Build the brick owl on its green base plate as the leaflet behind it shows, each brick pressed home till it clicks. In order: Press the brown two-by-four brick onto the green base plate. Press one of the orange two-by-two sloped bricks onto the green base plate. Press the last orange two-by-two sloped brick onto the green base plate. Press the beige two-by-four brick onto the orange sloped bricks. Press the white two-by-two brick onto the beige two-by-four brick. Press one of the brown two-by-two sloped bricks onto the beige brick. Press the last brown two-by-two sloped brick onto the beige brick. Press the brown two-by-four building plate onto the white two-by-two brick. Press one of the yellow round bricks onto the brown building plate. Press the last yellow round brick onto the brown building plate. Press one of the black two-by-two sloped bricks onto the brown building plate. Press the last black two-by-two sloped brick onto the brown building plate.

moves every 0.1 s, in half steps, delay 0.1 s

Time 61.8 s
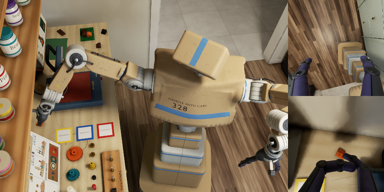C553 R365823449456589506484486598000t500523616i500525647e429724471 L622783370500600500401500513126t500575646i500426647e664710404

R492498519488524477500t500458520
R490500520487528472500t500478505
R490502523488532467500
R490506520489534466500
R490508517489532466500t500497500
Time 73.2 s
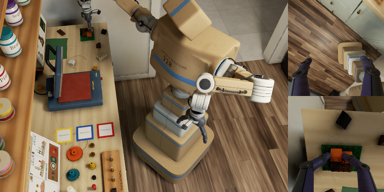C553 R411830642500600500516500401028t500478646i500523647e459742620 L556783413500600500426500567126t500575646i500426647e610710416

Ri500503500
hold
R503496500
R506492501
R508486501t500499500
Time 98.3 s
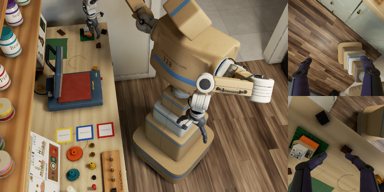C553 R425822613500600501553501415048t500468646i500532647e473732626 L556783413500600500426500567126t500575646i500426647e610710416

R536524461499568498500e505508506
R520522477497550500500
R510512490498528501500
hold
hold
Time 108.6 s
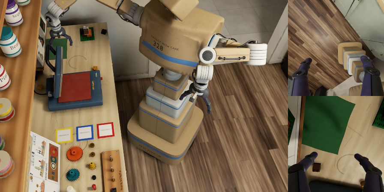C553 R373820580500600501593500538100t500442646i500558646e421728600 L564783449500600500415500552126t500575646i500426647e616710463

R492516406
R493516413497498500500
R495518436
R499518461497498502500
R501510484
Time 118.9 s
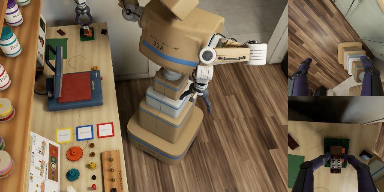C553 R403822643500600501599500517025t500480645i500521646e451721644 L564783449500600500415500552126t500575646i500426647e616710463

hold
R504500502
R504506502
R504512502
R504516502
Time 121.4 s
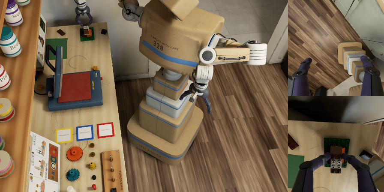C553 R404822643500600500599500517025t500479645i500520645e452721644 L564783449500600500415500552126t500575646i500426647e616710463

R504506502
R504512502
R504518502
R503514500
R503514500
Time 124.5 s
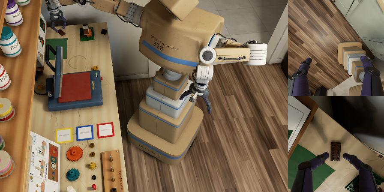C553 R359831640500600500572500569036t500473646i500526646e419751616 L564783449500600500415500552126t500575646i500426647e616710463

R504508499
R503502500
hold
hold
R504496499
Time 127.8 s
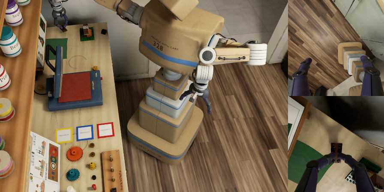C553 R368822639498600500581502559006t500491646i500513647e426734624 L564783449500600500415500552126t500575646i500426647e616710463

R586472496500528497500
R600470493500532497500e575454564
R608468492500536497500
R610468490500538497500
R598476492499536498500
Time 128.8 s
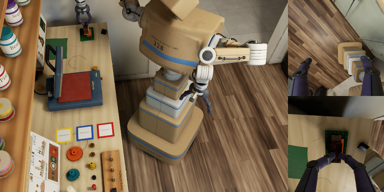C553 R405815636500600500599500517006t500491646i500513647e455720645 L564783449500600500415500552126t500575646i500426647e616710463

hold
R501500502
R500506503
R501506504
R501502504
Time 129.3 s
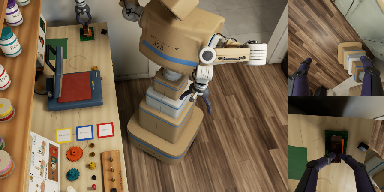C553 R405816637500600500599500517006t500491646i500513647e454721645 L564783449500600500415500552126t500575646i500426647e616710463

R501500502
R500498497
R502498496
R505498496
R507498500
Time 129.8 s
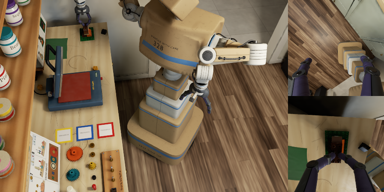C553 R404816637500600500599500517006t500491646i500513647e454721645 L564783449500600500415500552126t500575646i500426647e616710463

R507498502
R504496505
hold
R501498502
R502500499
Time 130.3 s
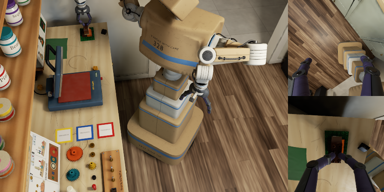C553 R405816637500600500599500517006t500491646i500513647e454721645 L564783449500600500415500552126t500575646i500426647e616710463

R502506499
R502514499
R502518499
R502520499
R502520499
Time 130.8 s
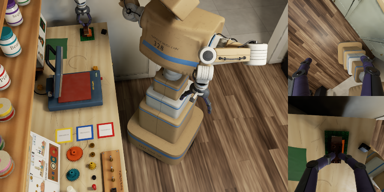C553 R405817637499600500599501517006t500490646i500513647e453722645 L565783449500600500415500552126t500575646i500426647e616710463

hold
R502516499500500500500
hold
hold
R500506500499500498500t500510496i500484494
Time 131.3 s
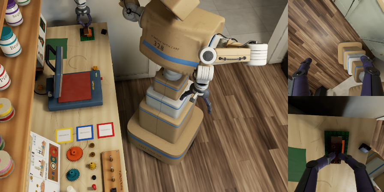C553 R405818637499600501599501516006t500490646i500513646e453722645 L565783449500600500415500552126t500575646i500426647e616710463

R500498500t500498499i500497498
R500494500t500474502i500521502
R503494500t500462501i500538500
R506488501t500463500i500538500
R506484501t500477498
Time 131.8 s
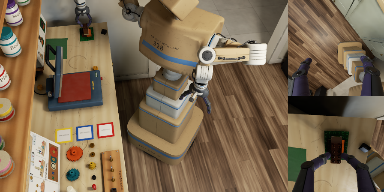C553 R404817637500600500599500517057t500462648i500536648e454721645 L564783449500600500415500552126t500575646i500426647e616710463

R504476499500502500500
R506470498500510500500
R514472492500534500500i500502500
R525478486500562500500
R530486483500576500500
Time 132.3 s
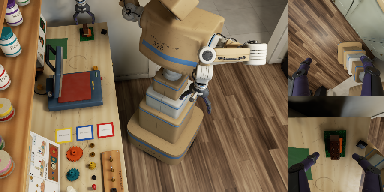C553 R406812635500600500600500500089t500447646i500552647e457719645 L564783449500600500415500552126t500575646i500426647e616710463

R531490482500578500500
R533494481500580500500
R533496481499578498500e515516516
R531498482499580498500
R527498483500576500500
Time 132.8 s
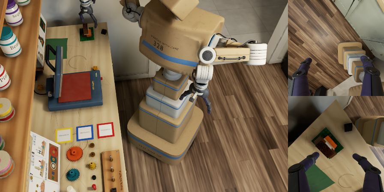C553 R414810630500600500575500434090t500447646i500553647e462722650 L564783449500600500415500552126t500575646i500426647e616710463

R522498486500562500500
R517498490499546498500
R512498496499526498500
hold
hold
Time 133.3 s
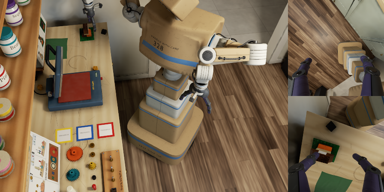C553 R418810628500600500541500409090t500447646i500553647e464723651 L564783449500600500415500552126t500575646i500426647e616710463

hold
R503492500 L503492500
R503478500e500470493 L503478500e498482501
R501462502e502444489 L503462500e500464503
R503452500e502434489 L503454500e500456503
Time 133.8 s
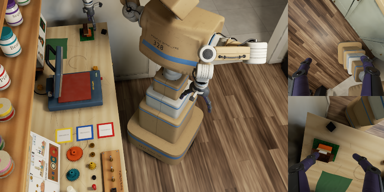C553 R418806628500600500541500409090t500447646i500553647e464717649 L564778449500600500415500552126t500575646i500426647e616707463

R503454500e501440492 L504454502e498456501
R503462500e498446494 L503462500e499460498
R503478500e497462492 L503480500e498476497
hold
hold
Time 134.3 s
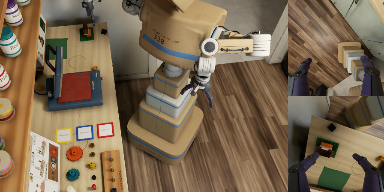C553 R418799628501600500541500409090t500447646i500553647e463706647 L564771449500600500415500552126t500575646i500426647e616699463

hold
hold
hold
B499499505
B498496516
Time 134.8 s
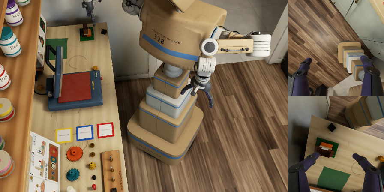C553 R418799627500600500542500409090t500447646i500553647e463706647 L565771449500600500414500552126t500575646i500426647e616699464

B496494529
B495491542
B493489553
B492486563
B491485571
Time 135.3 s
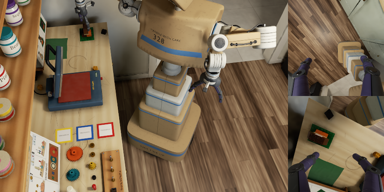C553 R406799610500600500556500417090t500447646i500553647e448706637 L580771458500600500407500537126t500575646i500426647e628699481

B491484576
B491484577
B491483578
B491484576
B491485568
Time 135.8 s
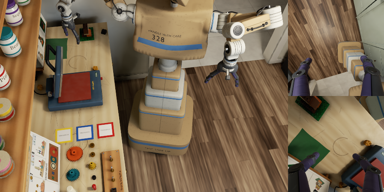C553 R392799576500600501577500436090t500447646i500553647e425706614 L601771478500600500401500510126t500575646i500426647e642699513

B492487561
B493489553
R501496502 B495492540
B497494528
L501498502 B498497514
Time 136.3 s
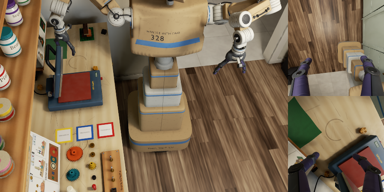C553 R389799554500600501587500450090t500447646i500553647e414706597 L611771494500600500400500493126t500575646i500426647e646699535

hold
hold
hold
hold
R498522507500516500500
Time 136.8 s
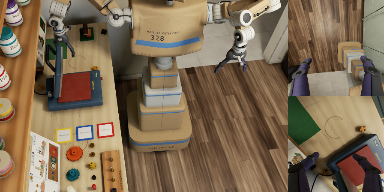C553 R389799553500600500587500451090t500447646i500553647e414706596 L612771494500600500400500492126t500575646i500426647e645699536

R493548510500534500500
R485564514498548501500
R475568516498556501500
R462574519501564502500
R446574518501570502500
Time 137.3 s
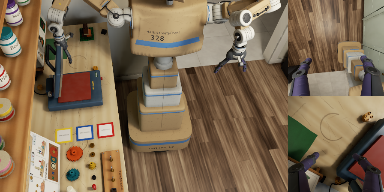C553 R383816557501600500558500418090t500447646i500553647e407716595 L612771494500600500400500492126t500575646i500426647e645699536

R431560514498562501500
R422544509494550499500
R420526497493536500500
R425512486496526505500
R436500475505530514500
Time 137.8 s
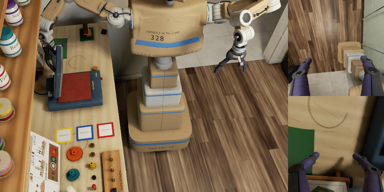C553 R363828557501600497519497402090t500447646i500553647e399727588 L612771494500600500400500492126t500575646i500426647e646699536

R451492467512538519500
R463490470512544519500
R472490479511546514500
R479492486510544513500
R483496488508542511500
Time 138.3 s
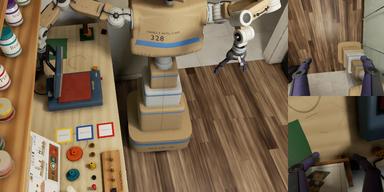C553 R353826550489599509480507402090t500447646i500553647e396731577 L612771494500600500400500492126t500575646i500426647e646699536

R483496488506540511500
R484498489503538510500
R486498491503536510500
R487498490500536510500
R490500490497534510500
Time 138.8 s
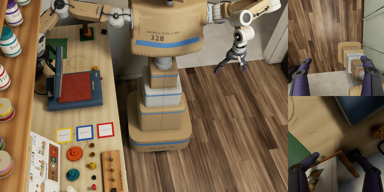C553 R348826547485597517447506415090t500447646i500553647e394736569 L612771494500600500400500492126t500575646i500426647e646699536

R493502490496530508500
R492500493496528508500
R493500490496528508500
R493500490496526505500
R494500492495522504500
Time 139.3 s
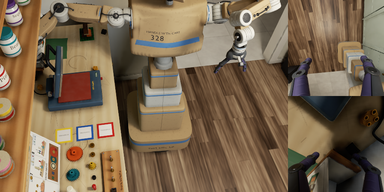C553 R346827544483597517427500432090t500447646i500553647e393739565 L612771494500600500400500492126t500575646i500426647e646699536

R495498494495520504500
R496498495498516504500
R499498498500510503500
hold
hold
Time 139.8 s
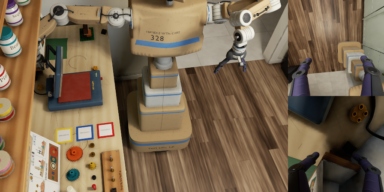C553 R345828543483597518419497441090t500447646i500553647e393740563 L612771494500600500400500492126t500575646i500426647e646699536

R503504500
R503512500
R501514502
R501508502500498500500
R505502504500494500500
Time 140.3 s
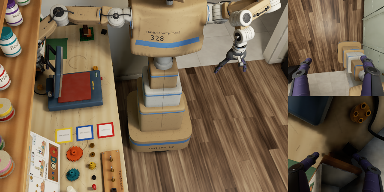C553 R345831543483597518419497441090t500447646i500553647e393741562 L612771494500600500400500492126t500575646i500426647e646699536

R508496507502488499500
R508496511502482496500
R508494511502480496500
R508494511504480495500
R510494513505478496500
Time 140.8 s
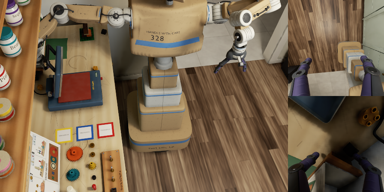C553 R346830544483597517429500429091t500447646i500554646e393739565 L612771494500600500400500492126t500575646i500426647e646699536

R511494512504474495500i500498500
R512494513504472492500
R512494513504470492500
R512494513501468492500
R515496514500466490500
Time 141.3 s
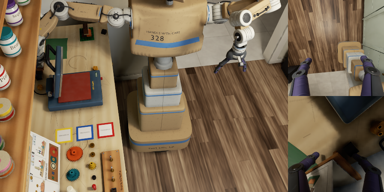C553 R349830547485597516450506413089t500447646i500553646e394736569 L612771494500600500400500492126t500575646i500426647e646699536

R517496512498466491500
R520496513498464491500
R519498516496464491500
R519498516494460489500i500500501
R522500516492458489500
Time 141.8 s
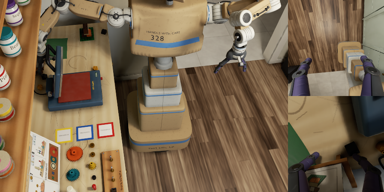C553 R353830550488599509482507402089t500447646i500553646e395731575 L612771494500600500400500492126t500575646i500426647e646699536

R528502521489456488500
R533502528488454487500
R543502535488460484500i500499500
R553502541490470483500
R557500543493486488500
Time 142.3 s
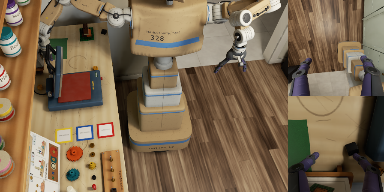C553 R363831557500600496519496402090t500447646i500553647e399726586 L612771494500600500400500492126t500575646i500426647e645699536

R557498543500496493500
R558496541503504498500
R557496540503508498500
R551496535502508499500
R543496531503508500500
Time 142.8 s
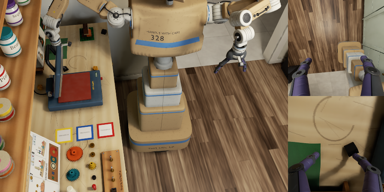C553 R377831567503600497516497401089t500447646i500553647e405721596 L612771494500600500400500492126t500575646i500426647e645699536

R536496525503506500500
R530494520502506499500
R517490512
R506482505
R501472502500500500500
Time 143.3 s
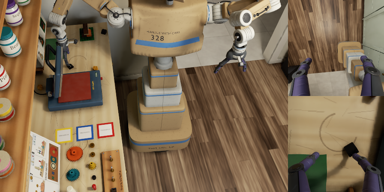C553 R383829571502600498512498401089t500447646i500553647e408719600 L612771494500600500400500492126t500575646i500426647e645699536

R500466500
R501474502
R501488502
hold
hold
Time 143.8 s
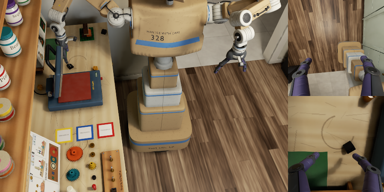C553 R383825571502600499512498401089t500447646i500553647e410716600 L612771494500600500400500492126t500575646i500426647e645699536

R501498494498484501500t500506500i500495500
R500498487498468504500t500512500i500489500
R501500484498458504500i500489500
R498500484498454504500t500508500i500489500
R498500481498450504500t500504500i500488500
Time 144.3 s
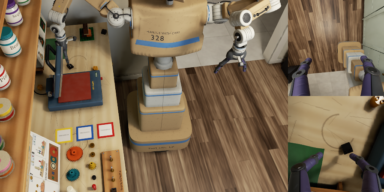C553 R382825567501600498539498408067t500458646i500542647e409715598 L612771494500600500400500492126t500575646i500426647e645699536

R497500480498448504500t500503500i500489500
R496500478498444504500t500509500i500495500
R494500475496438505500t500505500i500496500
R491502474492432506500t500505500
R490502473488428507500i500495499e497508502
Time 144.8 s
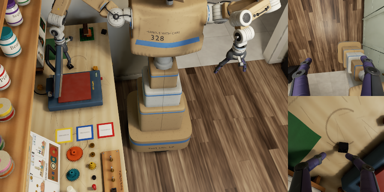C553 R381826561499600494581498442050t500466646i500532647e407715593 L612771494500600500400500492126t500575646i500426647e645699536

R489502471483424510500t500507499i500489498
R486502468480422510500t500502500i500500499
R483504468482422513500i500503500
R478502467490426517500
R472498466502432523500
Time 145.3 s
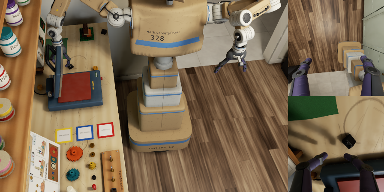C553 R376828552498598480600504507044t500469646i500530646e405717592 L612771494500600500400500492126t500575646i500426647e645699536

R465496463511438529500
R457494462519448528500
R452494466521460524500
R451496471518476517500
R452496476512492509500
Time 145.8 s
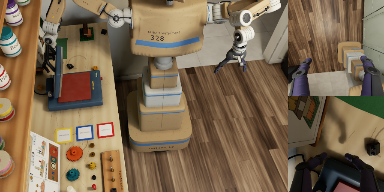C553 R364827542484598491585519550046t500469646i500531646e400717578 L612771494500600500400500492126t500575646i500426647e645699536

R455494473508506501500
R460492473504516499500
R463492477503526498500
R467490482500534497500
R473490487500540497500
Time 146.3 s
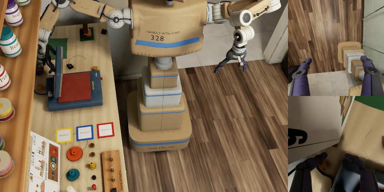C553 R353826536485599498592515536046t500469646i500531646e397723569 L612771494500600500400500492126t500575646i500426647e646699536

R476492491502542499500
R481496492502542499500
R484496492499542498500
R487498492497540500500
R488500491498540501500
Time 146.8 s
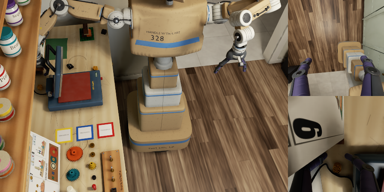C553 R348826533487599503599513499046t500469646i500531646e395730563 L612771494500600500400500492126t500575646i500426647e646699536

R490502490496542501500
R492502489496542501500
R493502488493540500500
R496502488493540500500
R500502487493540500500
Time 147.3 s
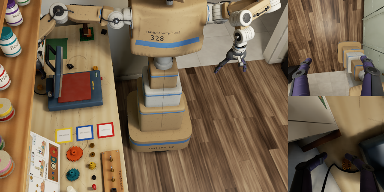C553 R345827529488599503590512458046t500469646i500531646e394736559 L612771494500600500400500492126t500575646i500426647e646699536

R503502488492540499500
R506500485490538500500
R508500481489536498500
R512498479490534497500
R515498474490532497500
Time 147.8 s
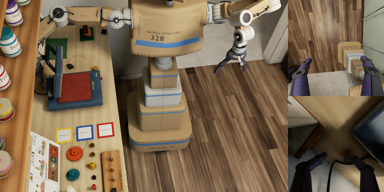C553 R346828524490599498573506432046t500469646i500531646e394739557 L612771494500600500400500492126t500575646i500426647e646699536

R517498472490524497500
R515498474493514498500
R515498476495508496500
R513498480496506498500
R508496491
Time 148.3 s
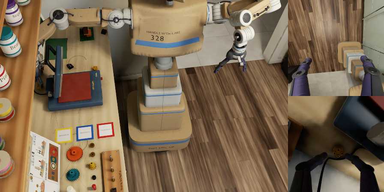C553 R349828517492600494563500423046t500469646i500531646e393742556 L612771494500600500400500492126t500575646i500426647e646699536

hold
R504496502
hold
R502498503t500505500i500496500
R504510505
R504522505t500505500i500496500
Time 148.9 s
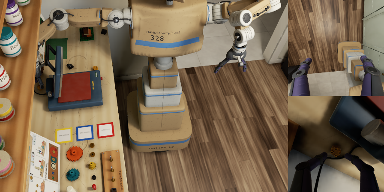C553 R350828517492599494563500422042t500471646i500529646e393742556 L612771494500600500400500492126t500575646i500426647e646699536

R502522503t500505500i500496500
R502518503t500505500i500496500
Rt500505500i500496500
Rt500505500i500496500
R502496503t500501500i500501500
